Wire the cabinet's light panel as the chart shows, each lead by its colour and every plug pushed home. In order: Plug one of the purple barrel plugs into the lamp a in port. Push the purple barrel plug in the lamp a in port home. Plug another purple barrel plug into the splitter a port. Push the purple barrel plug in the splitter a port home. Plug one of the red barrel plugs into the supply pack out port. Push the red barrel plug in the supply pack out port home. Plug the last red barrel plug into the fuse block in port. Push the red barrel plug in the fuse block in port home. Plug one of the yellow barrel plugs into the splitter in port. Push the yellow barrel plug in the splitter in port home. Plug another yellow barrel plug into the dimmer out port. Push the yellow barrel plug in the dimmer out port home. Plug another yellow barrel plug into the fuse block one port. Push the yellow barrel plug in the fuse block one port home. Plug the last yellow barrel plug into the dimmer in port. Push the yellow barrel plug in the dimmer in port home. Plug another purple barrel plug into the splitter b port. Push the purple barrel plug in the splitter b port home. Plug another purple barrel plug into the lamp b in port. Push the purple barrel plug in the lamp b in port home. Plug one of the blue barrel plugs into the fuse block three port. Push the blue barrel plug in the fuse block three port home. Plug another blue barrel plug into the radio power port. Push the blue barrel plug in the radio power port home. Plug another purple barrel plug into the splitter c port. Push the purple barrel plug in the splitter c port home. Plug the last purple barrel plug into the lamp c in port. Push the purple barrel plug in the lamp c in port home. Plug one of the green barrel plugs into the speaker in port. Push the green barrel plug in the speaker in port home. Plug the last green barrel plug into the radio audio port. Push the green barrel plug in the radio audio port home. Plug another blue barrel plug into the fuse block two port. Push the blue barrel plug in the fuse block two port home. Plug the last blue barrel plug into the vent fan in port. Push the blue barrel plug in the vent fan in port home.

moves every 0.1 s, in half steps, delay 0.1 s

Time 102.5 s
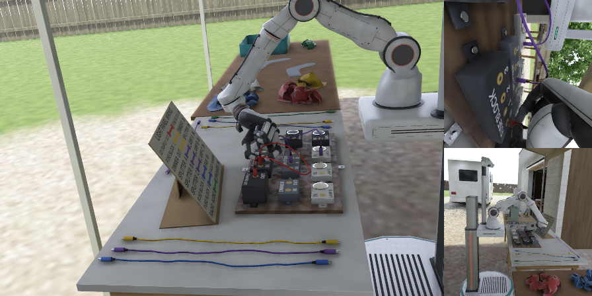C521 R517654614478554419596500473000t524553655i526579657m509564589r486561579l469559572e566538661

hold
hold
hold
R501500502t504515492i503485491l500500501
Rt503513494i502487493
Rt501504498i501496498l501500500
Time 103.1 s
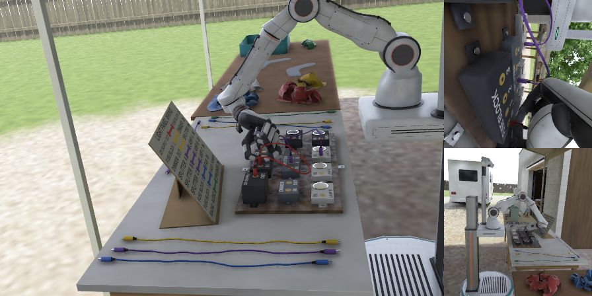C521 R517655614478555419596500473000t524553655i526579657m509564589r486561579l469559572e566539662

Rt500499500i500501500l500500499
Rt500498500
Rt500497500i500502500
Rt500497500i500503500l501500500
R503496500t500495500i499506500m500499503r500499502l501500502
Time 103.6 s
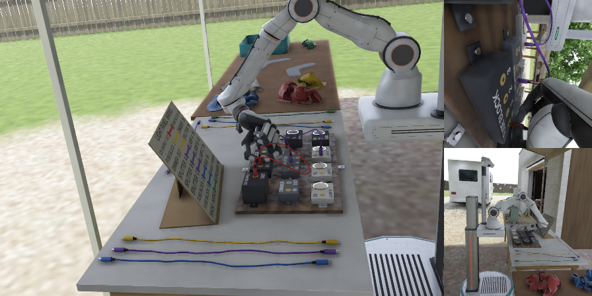C521 R517655614478555419596500473000t524552655i526580657m509564589r486561579l468559571e566539662

Rt500497500m500499508l501499504
Rm500499508r500497509l501497508
Rm500500509r500498505l501498505
R502498499i500500499m500500504r500498509l502496505
R500496497m499500503r500499507l501498504
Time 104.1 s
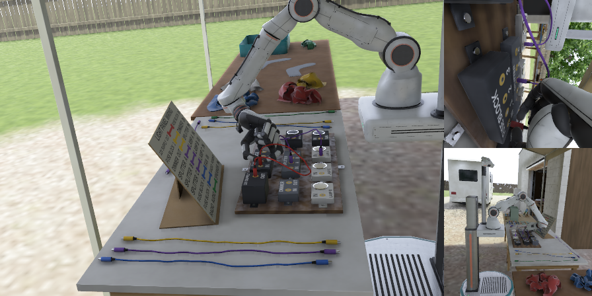C521 R517655614478555419596500473006t524547655i525587657m509563598r486558586l469557578e566539662

R500494493t501500500m499500503
R499494491l500500502
R500494493m500500503r500500501l500501502
R500496497i500499500m500500503
R502496499l501501502
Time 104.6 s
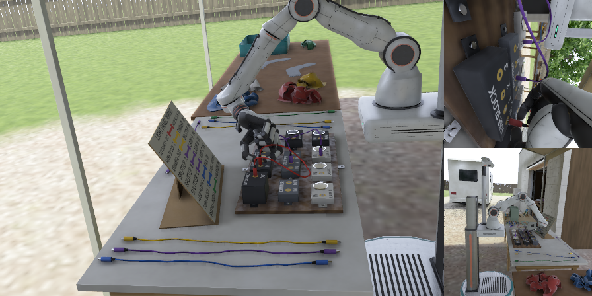C521 R516654612478555419596500473006t524547655i525587657m509562602r486557593l470555583e566538661

Rt500503500i500497500m500500502
Rt500505500i501495500
Ri501495500m500500501
Rt500503500i501495500
Rt500498500i500500499
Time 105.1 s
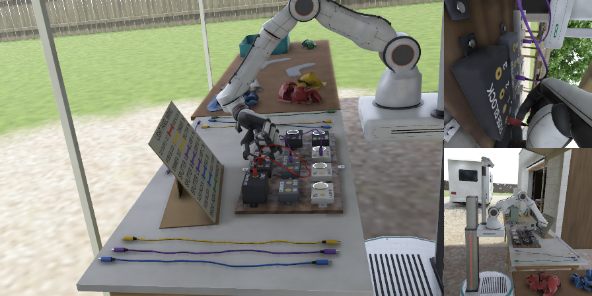C521 R516653612478555419596500473000t525551655i526583657m509562605r486557593l470556585e566538660

Rt501505497i501493496m500500499r500500499l500500499
Rt501512494i502487493m500500495r500500496l500500496
Rt502518492i503482491l501500496
Rt502516492m500500495r500500496l501501496
Rt502516492m500500496r500500496l501501496
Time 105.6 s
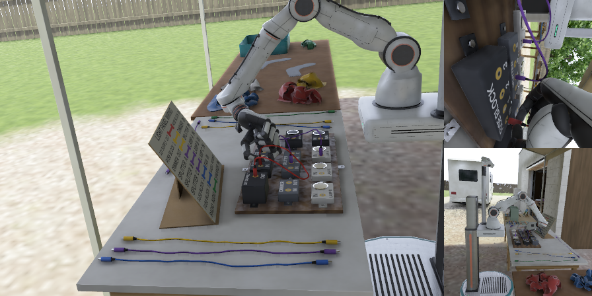C521 R516654612478555419596500473000t525553654i526580656m509562601r486557590l470556581e566538660

Rm500500496r500500496
Rm500500496r500501496l500501497
Rm500500496r499501496l500501497
Rm500500496r499501496l500501497
Rm500500496r499501496l500501497
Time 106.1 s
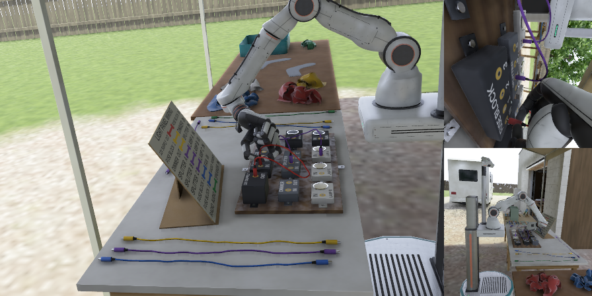C521 R516654612478554419596500473000t525553654i526580656m509562595r486558585l470557577e566538660

R501500502
R500500503m500501497r500502498l500501498
R498502504
R498506501
R498508501m500501499r499502499
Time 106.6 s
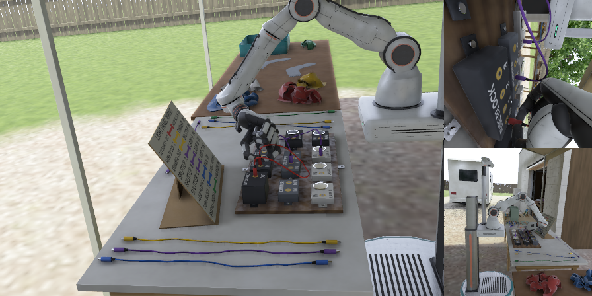C521 R516654612478554419596500473000t525553653i526580656m509563590r486560580l469559573e566538661

R497510500
R497512500
R498516501
R498514501
hold
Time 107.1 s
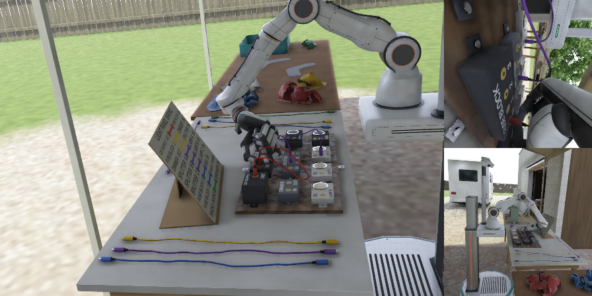C521 R516655612478555419596500473000t524554653i526581656m509564589r485561580l469559572e565540661

hold
R500508500498500501500
hold
hold
R500504500
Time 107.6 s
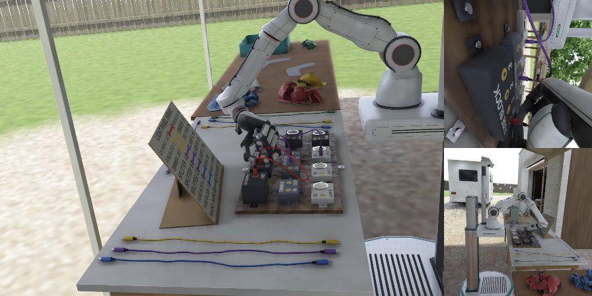C521 R516656612478555419596500473000t524554653i526581656m509564589r485561580l469559572e566540661

R500500500
R500498500
Rt502513494i503485493m500500501r500500501l500500501
Rt501505497i501494496m500498507r500498506l502497503
Rt500496501i499503500m500501510r501495508l502496507
Rt500492502i499507501m500499513r500498506l501497510
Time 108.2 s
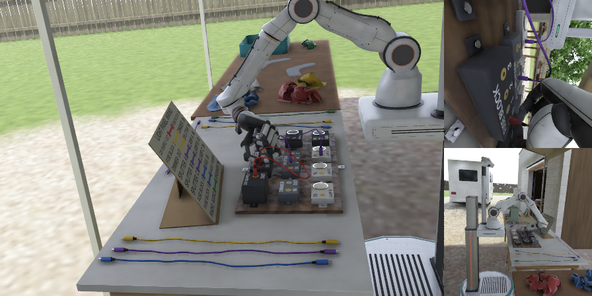C521 R516655612478554419596500473000t524554653i526581656m509563591r485560581l469559574e566539661

Rt500492501i499507501m500499509r500499503
Rt500494501i499505501r500500503
Rt500498500i500501500m499500503r500500503l501500502
Ri500499500r500500503
R504494505503500500500t500499500i500501500r500500503l501500501
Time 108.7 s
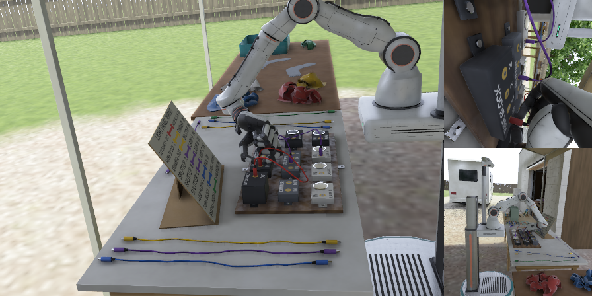C521 R515655612478554419596500473009t524545655i525589657m509562604r486557590l469555584e566540661

R505488511506500498500m500500501r500500503
R508478521512500496500
R511466532521500495500
R511450539525502494500r500500501
R511436539525502494500
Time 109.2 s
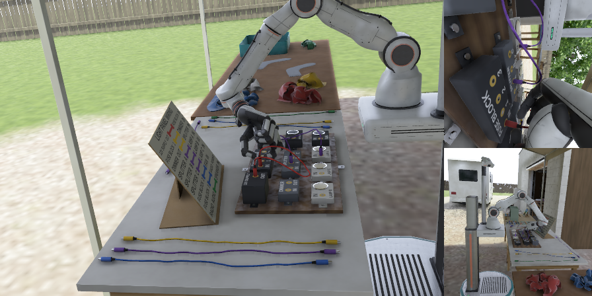C521 R517651617479562425596500473010t524544655i525590657m509562605r486557593l470555585e569534661

R513424538524504495500
R514414537522506496500
R519416543519510496500
R527430554519516491500
R537454567517518485500
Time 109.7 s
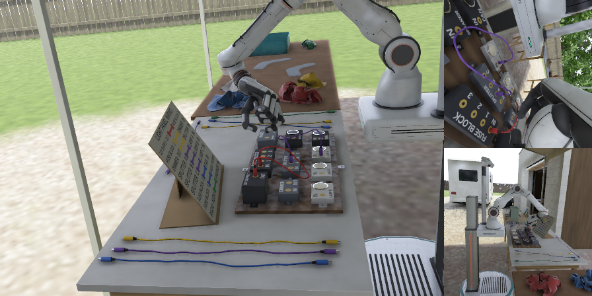C521 R520632628477578441594503467011t524544655i525590657m509562606r486557594l470555585e584517660

R543478575516520481500
R547498577513522478500
R549510578512524476500
R547514577514524475500
R548516579514524475500
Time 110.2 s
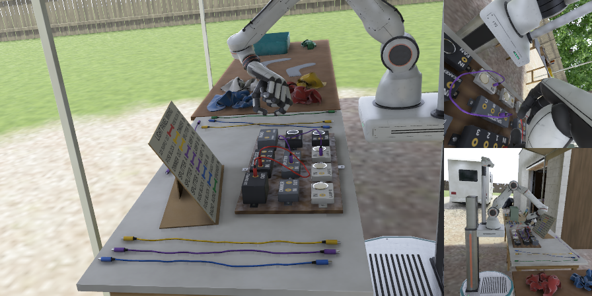C521 R532627649481589458585493448011t524544655i525590657m509562606r486557594l470555585e593511665

R548516579514524475500
R545516576514524475500
R547516577514526475500
R547516577512526476500
R547516577512526476500
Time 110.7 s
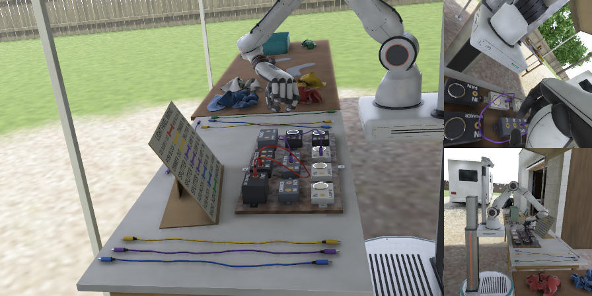C521 R545632671495596471567482428011t524544655i525590657m509562606r486557594l470555585e595512674

R547516577512526476500
R548516579515526477500
R545516579513524478500
R546516580513524478500
R547516582513526478500
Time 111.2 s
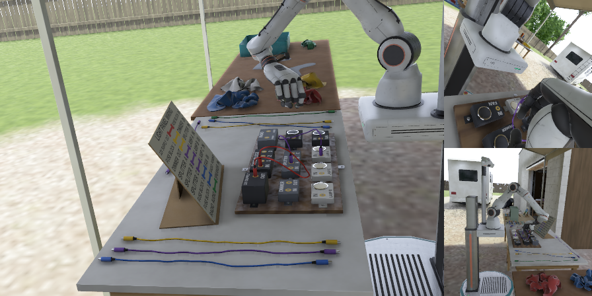C521 R558637693510598481543478412011t524544655i525590657m509562606r486557594l470555585e596516685

R548516579513526478500
R548518579513526478500
R549518583515526477500
R549518583516524478500
R550518585516524478500
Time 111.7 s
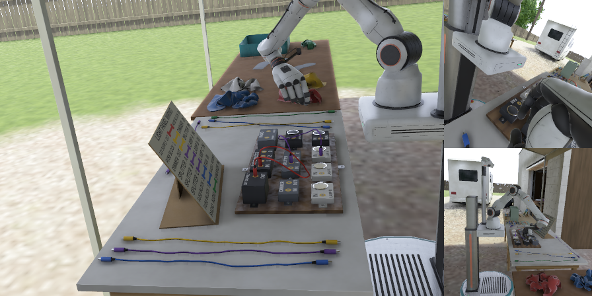C521 R572642716528595486514482403011t524544655i525590657m509562606r486557594l470555585e598523698

R549518583517526480500
R547520582517524480500
R546524580516522481500
R540532568513518483500
R531542552511512487500
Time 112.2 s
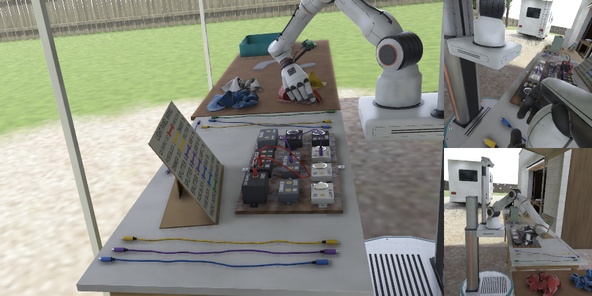C521 R586648739544589489488494401011t524544655i525590657m509562606r486557594l470555585e602532711

R521544532510506493500
R509534516506500498500
R502520503
hold
hold
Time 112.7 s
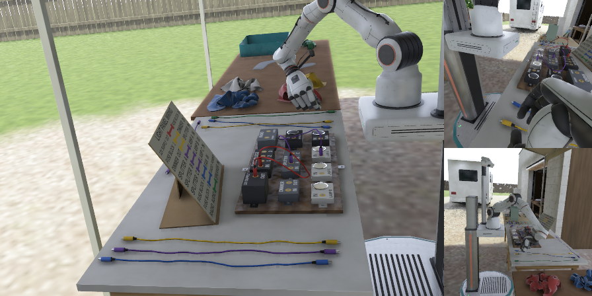C521 R592657747549586490481499402011t524544655i525590657m509562606r486557594l470555585e603541717

hold
hold
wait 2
R499498496
hold
hold
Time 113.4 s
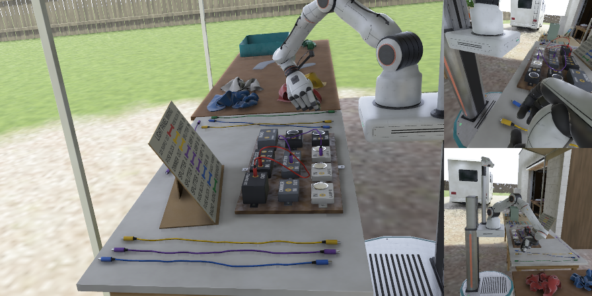C521 R591657747549587491482500402011t524544655i525590657m509562606r486557594l470555585e603540717

hold
R497492482498498501500
R493482463496496505500
R485470439494492509500
R481462420494490512500
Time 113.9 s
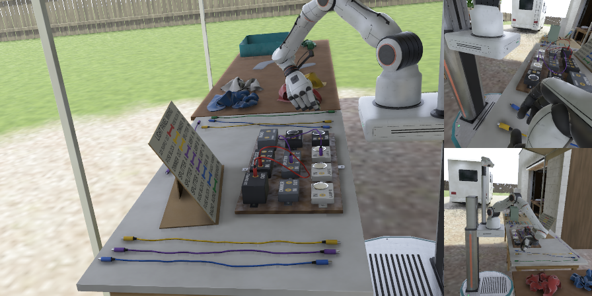C521 R590656744548587491483499401011t524544655i525590657m509562606r486557594l470555585e602537715

R476458406492488513500
R476456399491486514500
R475458397489484515500
R475460397492484516500
R476464396492482516500
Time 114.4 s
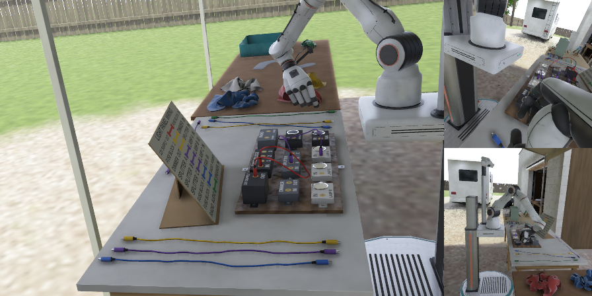C521 R583646719537592491498492400011t524544655i525590657m509562606r486557594l470555585e602521699

R476468396492480516500
R476472396492480516500
R475476394492478516500
R473480391490474517500
R474484393490472517500
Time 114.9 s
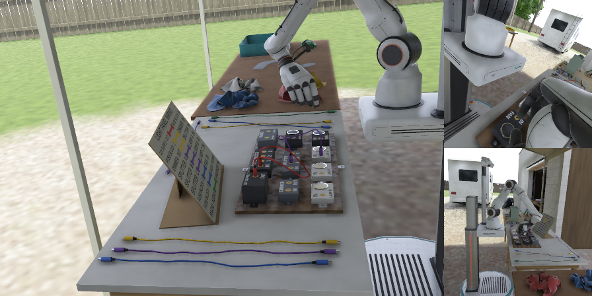C521 R575638691525597494519489402011t524544655i525590657m509562606r486557594l470555585e605509680

R475488394490472517500
R475492392490470517500
R475498394490470517500
R475500394490470517500
R474502393490468517500
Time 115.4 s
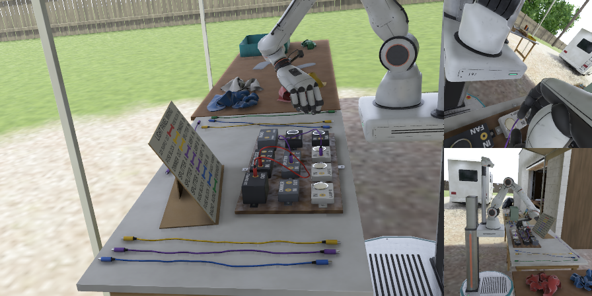C521 R567636662511599493547489413011t524544655i525590657m509562606r486557594l470555585e606503665

R475504394489468515500
R475506397487468517500
R475506394487468517500
R474506393487470517500
R473508396486470518500
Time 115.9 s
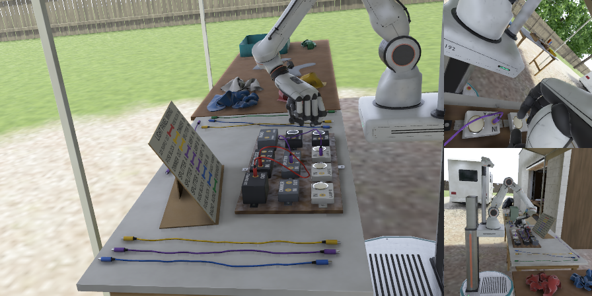C521 R560637637501599489571492430011t524544655i525590657m509562606r486557594l470555585e604503653

R476510399486472518500
R476512399486474515500
R476518403488476514500
R477526410487480512500
R484538430489486508500
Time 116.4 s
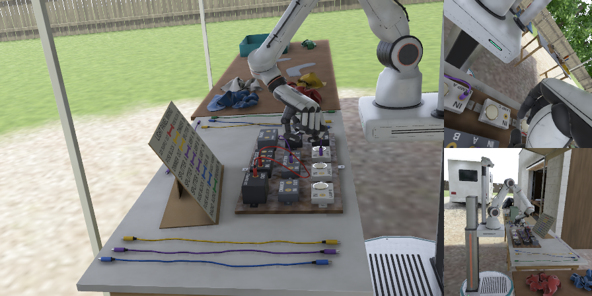C521 R552641605490597478589498454011t524544655i525590657m509562606r486557594l470555585e599506643

R487546452492490506500
R493542473
R497530490
R502514499
R501502502
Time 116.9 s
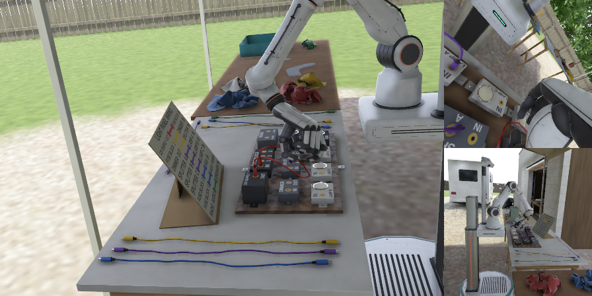C521 R549651593489595472592500462011t524544655i525590657m509562606r486557594l470555585e590512637

hold
hold
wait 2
R502498503
R504498505
hold
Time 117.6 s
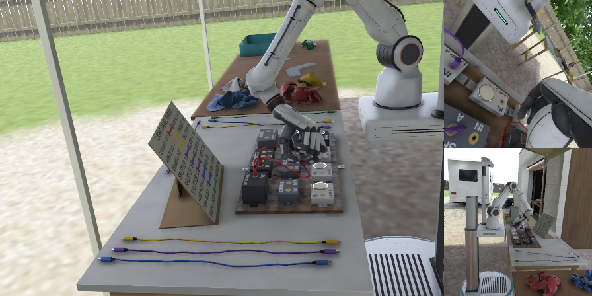C521 R549652593488595471592500461011t524544655i525590657m509562606r486557594l470555585e590512637

hold
hold
R505510489
R507520475
R509524469
R510522470
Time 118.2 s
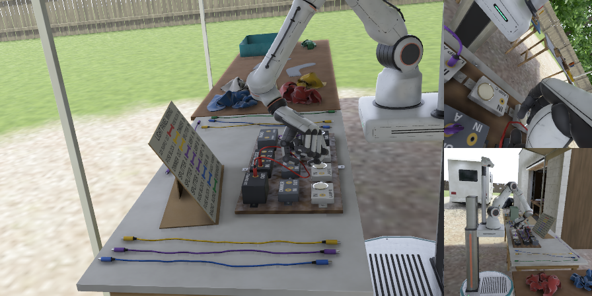C521 R549654591488595471592500462011t524544655i525590657m509562606r486557594l470555585e589514635

R512522472
R510520476
R507510485
R502502496
hold
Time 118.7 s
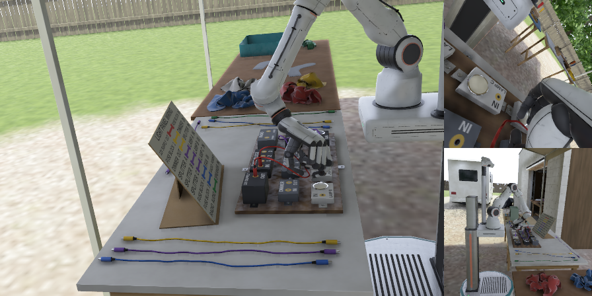C521 R551660584488595472592500462011t524544655i525590657m509562606r486557594l470555585e587517631

Rt500503500i500497500
Rt500505500i500495500
Ri500495500
Rt500503500i501494500
Rt500502500i501494500
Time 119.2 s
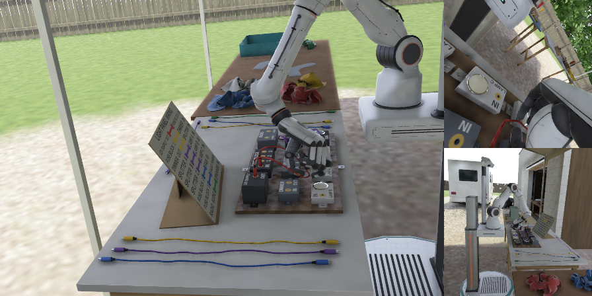C521 R551660583488595472592500461005t524548655i525586657m509562605r486557594l470555585e587517631

Rt500502500i501494500
Rt500503500i500494500
Rt500504500i500494499
Rt500504500i500494499
R503498500t500504500i501494499
